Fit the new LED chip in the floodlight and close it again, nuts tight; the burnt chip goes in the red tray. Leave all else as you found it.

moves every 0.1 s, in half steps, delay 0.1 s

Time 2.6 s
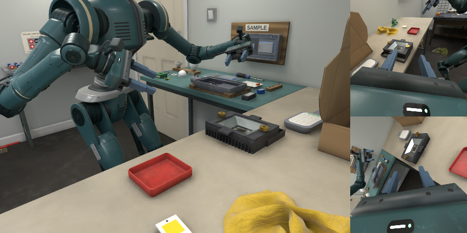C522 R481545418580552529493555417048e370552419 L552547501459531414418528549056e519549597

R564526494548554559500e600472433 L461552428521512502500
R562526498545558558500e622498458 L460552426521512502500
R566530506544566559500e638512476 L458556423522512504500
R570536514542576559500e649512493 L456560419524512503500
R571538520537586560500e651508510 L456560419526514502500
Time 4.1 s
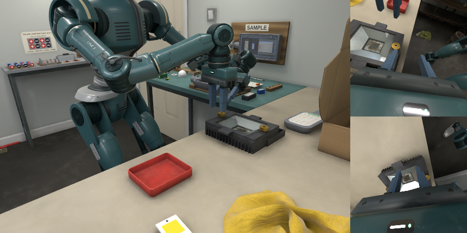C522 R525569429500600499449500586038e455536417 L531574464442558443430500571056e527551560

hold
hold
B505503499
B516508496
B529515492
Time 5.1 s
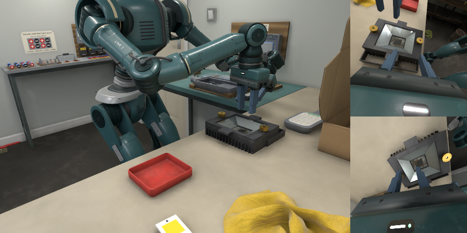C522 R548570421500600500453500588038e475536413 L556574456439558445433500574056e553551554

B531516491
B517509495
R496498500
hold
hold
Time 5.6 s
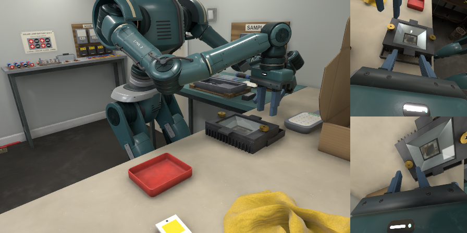C522 R559570417500600500455500589038e488536410 L568574452438558447435500576056e570551548

hold
hold
hold
R500522500 L496518502
R502542499 L493536499
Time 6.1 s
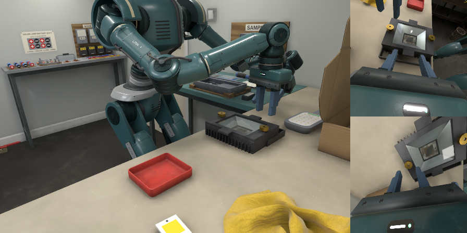C522 R559570418500600500455500589038e488536410 L567574452438558447435500576056e569551549

R502546499 L483540489
R502538499 L474532480
R502540499 L468528474
R500542500 L469528475
R500526500 L480518483
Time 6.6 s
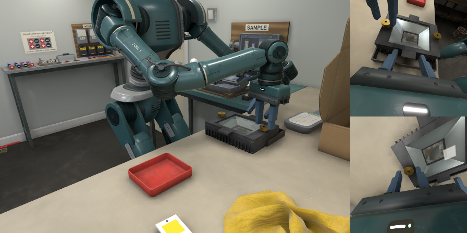C522 R559582417500600500455500589038e486540412 L561583448438558447435500576056e566555546

hold
R500500500
R500500500500500500462 L500500500500500500460
L500500500500500500460
L500498500500500500460
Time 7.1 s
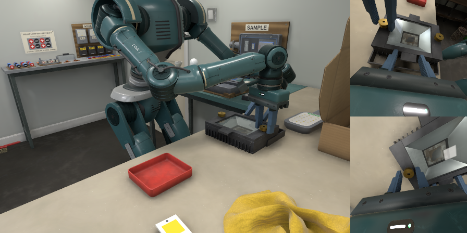C522 R559584417500600500455500589031e486541412 L560585446438558447435500576050e565556545

L500498500500500500460
L502500499500500500460
hold
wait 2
R502500499500450500500
R500500500500402500500
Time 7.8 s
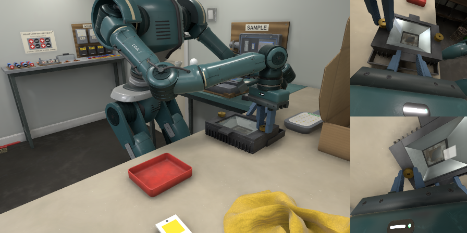C522 R559584417500600500452500588025e486541412 L559585446438558447435500576039e565556545

R500500500500380500500
R502500499500378500500
R502500499501380502500
R502500499499380503500
R502500499498378501500
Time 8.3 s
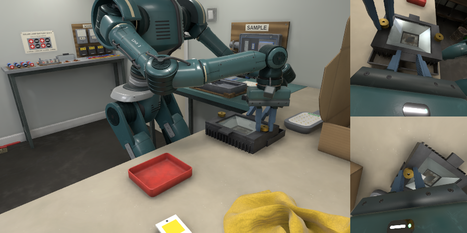C522 R559584417500600500400500499025e485535408 L559585446438558447435500576039e565556545

R501500502500378500500
R501500502500380500500e499488494
R501500502500380500500
R501500502500378500500
R501500502501378502500
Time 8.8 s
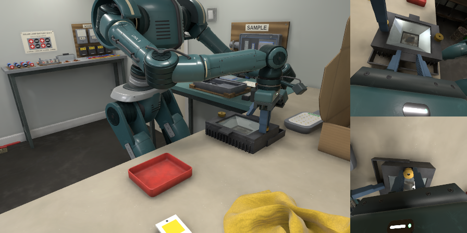C522 R559584417500600500456500410024e485531406 L559585446438558447435500576039e565555545

R501500502499378503500
R501500502498378501500
R501502502500380500500
R501502502501380502500
R501502502501378502500
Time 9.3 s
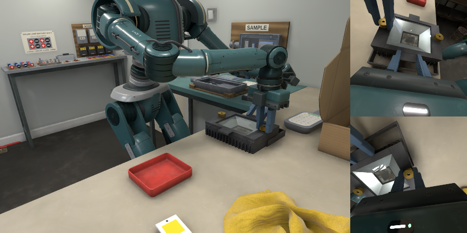C522 R559583417500600500560500420024e486526404 L559585446438558447435500576039e565555545

R501502502501378502500
R501502502501380502500e502496499
R499502503501380502500
R499502503501378502500
R499502503499378503500
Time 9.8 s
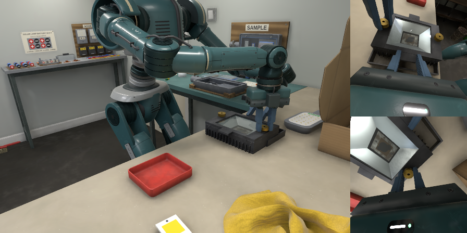C522 R559583417501600500598499518024e486524403 L559585446438558447435500576039e565556545

R499502503499378503500
R499502503499378503500
R499502503499380503500
R499502503499396503530
R499502503499476503500
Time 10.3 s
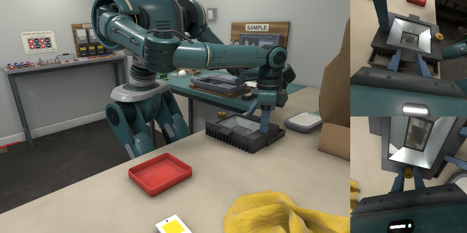C522 R559583417501600500529500596024e486520402 L559585446438558447435500576039e565556545

R500500500498566501500
R502500499500612500500
R500500500500620500500
R500500500500622500500
R500500500499622498500
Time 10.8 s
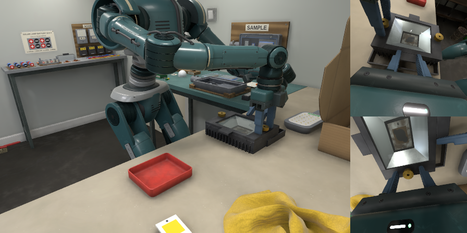C522 R559583417500600500582500557054e486521403 L559585446438558447435500576039e565556545

R500500500499622498500
R499500498500620500500e498518505
R502500499500620500500
R500500500499622498500
R500500500499622498500
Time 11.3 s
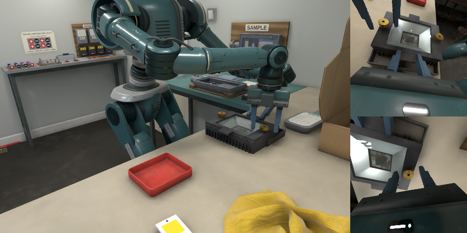C522 R559583417500600500588500452054e486525404 L559585446438558447435500576039e565555545

R499500498499622498500
R500502500500620500500
R500500500500620500500
R502500499499620498500
R503500501499622498500
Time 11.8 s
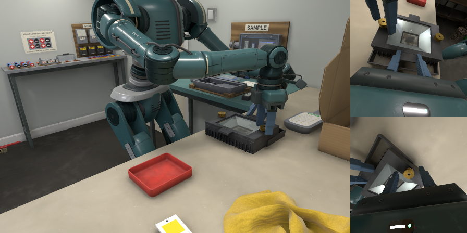C522 R559583417500600500496500400054e486528405 L559585446438558447435500576039e565556545

R501500502499622498500
R500500500500622500500
R499500498501620497500
R500500500501620497500e498524510
R499500498500622500500
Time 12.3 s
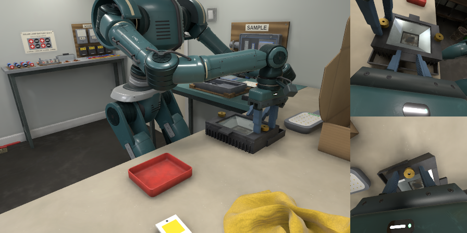C522 R559583417501600500409501459054e485532407 L559585446438558447435500576039e565556545

R500500500500622500500
R502500499500620500500
R501500502500620500460
R500500500500622500460
R500500500499614498460
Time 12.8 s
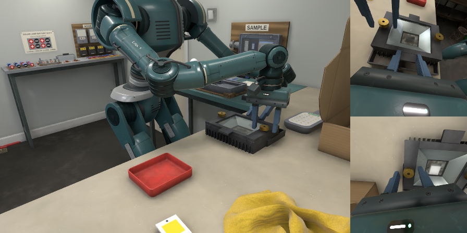C522 R559583417500600500423500563044e486538410 L559585446438558447435500576039e565556545

R500500500500572500460
R500500500500526500500
R500500500
hold
R500500500500492500500
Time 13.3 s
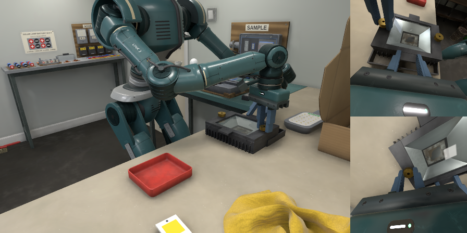C522 R559583417500600500456500590024e486540412 L560585446438558447435500576039e565556545

R500500500500450500500
R500500500500406500500
R500500500500384500500
R500500500501380502500
R500500500499378503500
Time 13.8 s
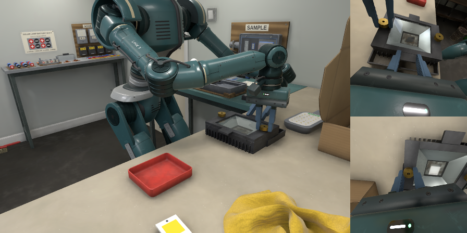C522 R559583417500600500410500543024e485537409 L560585446438558447435500576039e565556545

R502500499498378501500e501486493
R502500499500378500500
R502502499500378500500
R502502499498380501500
R502502499499380503500
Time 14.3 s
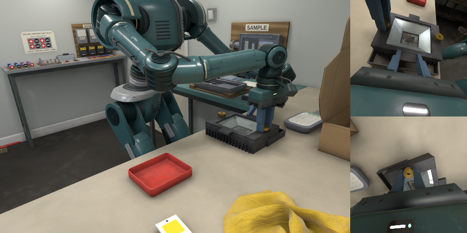C522 R559583417500600500421500438024e485533407 L560585446438558447435500576039e565556545

R503502501499378503500
R503502501500378500500
R503502501500378500500
R503502501500378500500
R504502503500378500500
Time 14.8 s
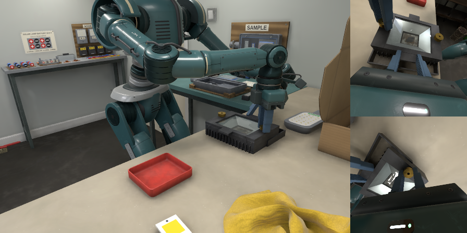C522 R559583417500600500520500402024e485528404 L560585446438558447435500576039e565556545

R504502503501378502500
R502502504501378502500
R502502504500378500500
R502502504501378502500e503496501
R500502504501380502500
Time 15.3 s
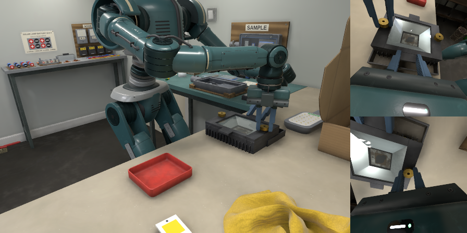C522 R559583417500600500597500474024e486524403 L560585446438558447435500576039e565556545

R500502504501378502500
R500502504501378502500
R500502504499378503500
R498502505499378503500
R497502504499378503500
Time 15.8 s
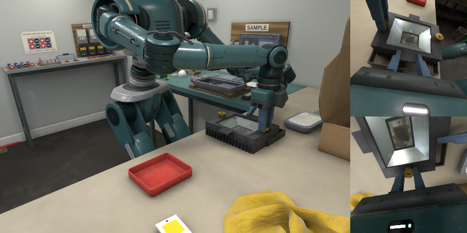C522 R559583417501600500566500575024e486521403 L560585446438558447435500576039e565556545

R497502504499394503530
R497504504499478503500
R498502501498566501500
R500502500500612500500
R500500500500620500500
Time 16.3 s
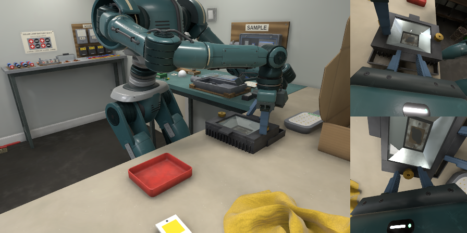C522 R559583417500600500550500587052e486520402 L560585446438558447435500576039e565556545

R500500500500622500500
R500500500499622498500
R500500500499620498500
R500500500499620498500e498520505
R500500500500622500500
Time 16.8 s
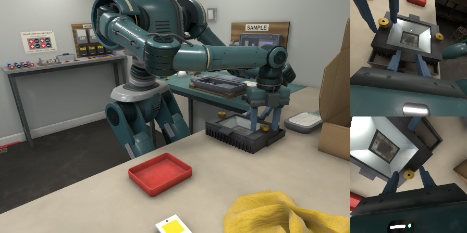C522 R559583417500600500600500494054e486523403 L560585446438558447435500576039e565556545

R500500500502622499500
R502500499499622498500
R502500499499620498500
R500500500499620498500
R500500500500622500500
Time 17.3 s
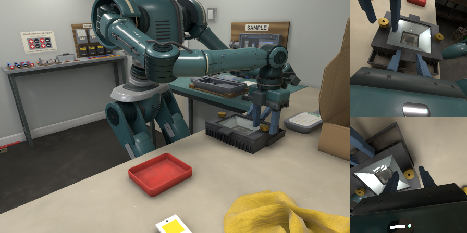C522 R559583417500600500539500408054e486527404 L560585446438558447435500576039e565556545

R500500500500622500500
R500500500499620498500
R500500500499620498500
R500500500500622500500
R500500500500622500500
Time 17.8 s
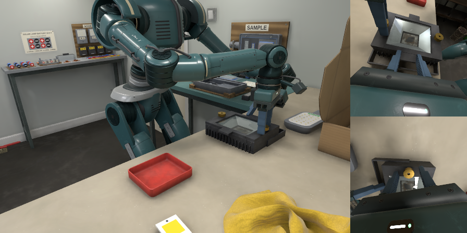C522 R559583417500600500435500424054e485530406 L560585446438558447435500576039e565556545

R500500500499620498500
R502500499499620498500
R500500500502622499500
R500500500502622499500
R500500500500620500460e502524517
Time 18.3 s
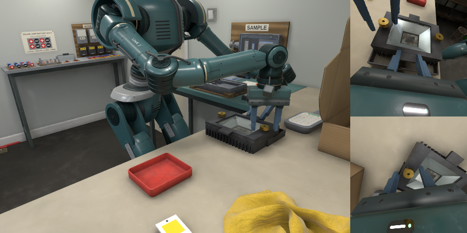C522 R559583417500600500403500525054e485535408 L560585446438558447435500576039e565556545

R502500499500620500460
R500500500500614500460
R500500500500572500460
R500500500500526500466
R500500500500504500500
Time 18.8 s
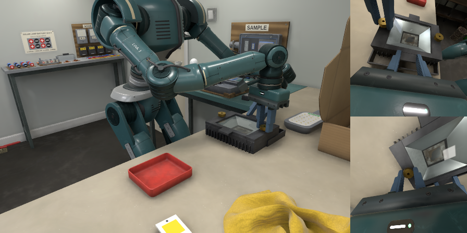C522 R559583417500600500456500590025e486540412 L560585446438558447435500576039e565555545

hold
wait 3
R500500500500450500500
R500500500500402500500
R500502500498380501500
R500502500498380501500
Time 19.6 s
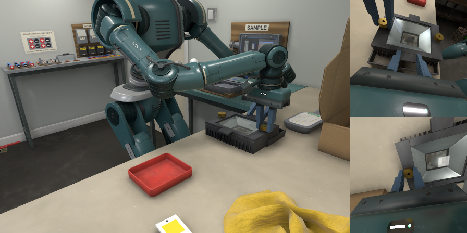C522 R559583417500600500429500570024e485538410 L560585446438558447435500576039e565555545

R500502500498380501500
R500502500500378500500
R500502500500378500500
R500502500499378503500
R500502500499378503500
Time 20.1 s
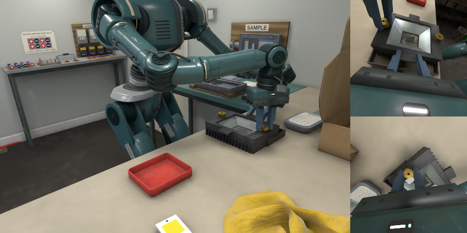C522 R559583417500600500405500468024e485532407 L560585446438558447435500576039e565555545

R500502500498378501500e502490495
R500502500500378500500
R501502502501378502500
R501502502499380503500
R501502502499380503500
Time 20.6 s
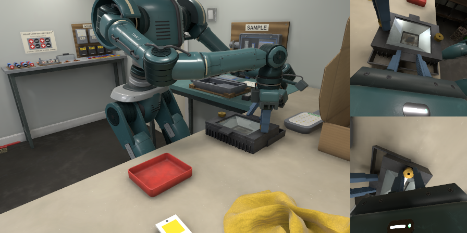C522 R559583417500600500487500401024e485528405 L560585446438558447435500576039e565556545

R501502502501378502500
R501502502501378502500
R501502502500378500500
R499502503501378502500
R499502503501378502500
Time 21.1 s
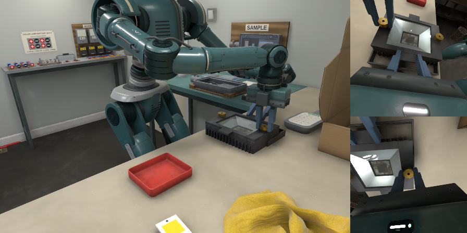C522 R559583417500600500583500444024e486524403 L560585446438558447435500576039e565556545

R499502503501378502500
R499502503501378502500
R499502503499378503500
R497502504499380503500
R497502504499380503500
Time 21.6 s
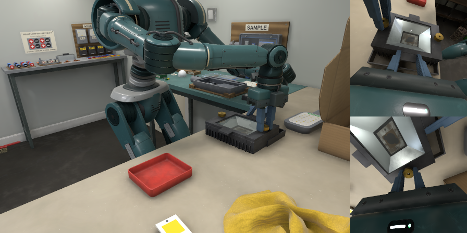C522 R559583417501600500587499549024e486521402 L560585446438558447435500576039e565556545

R497502504500378504500
R497504504500394504530
R497504504499476503500e502508504
R498502501500566500500
R500500500500612500500
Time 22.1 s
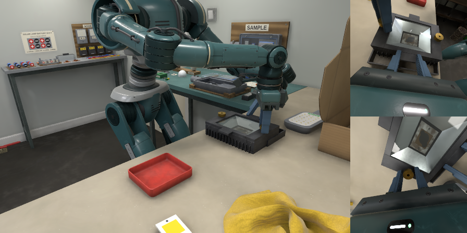C522 R559583417500600500523500597036e486520402 L560585446438558447435500576039e565556545

R500500500500620500500
R500500500500620500500
R502498499499622498500
R502500499499622498500
R500500500500622500500
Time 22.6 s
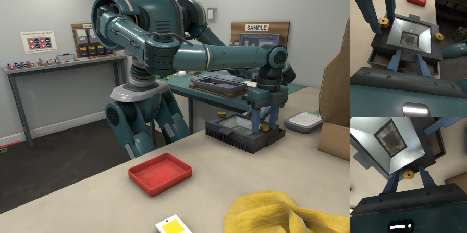C522 R559583417500600500596500527054e486522403 L560585446438558447435500576039e565556545

R500500500500622500500
R500500500499620498500
R500500500499620498500
R499500498500622500500
R500500500500622500500
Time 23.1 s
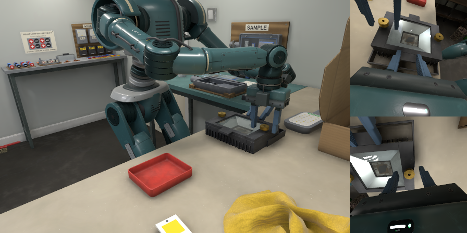C522 R559583417500600500567500426054e486525404 L560585446438558447435500576039e565556545

R500500500499620498500
R500500500499620498500e497520508
R500500500500622500500
R501500502500622500500
R502500499499620498500
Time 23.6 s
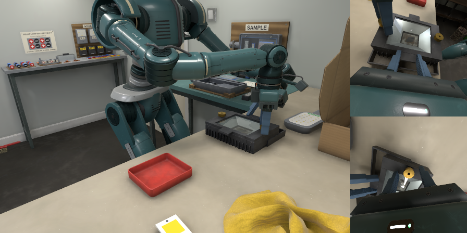C522 R559583417500600500463500407054e485530405 L560585446438558447435500576039e565555545

R502500499499620498500
R500500500501622497500
R500500500500622500500
R500500500500622500500
R500500500500620500500
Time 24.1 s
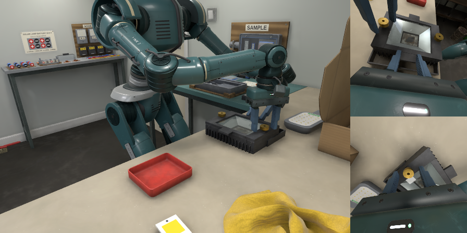C522 R559583417500600500400500491054e485534407 L560585446438558447435500576039e565555545

R500500500499620498460
R500500500500622500460
R500500500502614499460
R500500500500572500460
R500500500500526500500
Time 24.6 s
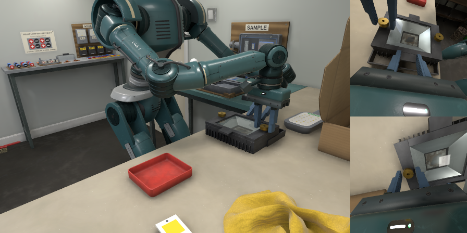C522 R559583417500600500446500584032e485539411 L560585446438558447435500576039e565555545

R501500502
hold
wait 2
R501500502500450500500
R501500502500402500500e500490491
R501500502500380500500
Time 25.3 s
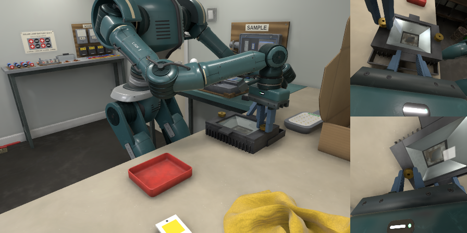C522 R559583417500600500445500584024e485538410 L560585446438558447435500576039e565555545

R501500502500378500500
R499500503501378502500
R499502503499378503500
R499502503498378501500
R499502503501378502500
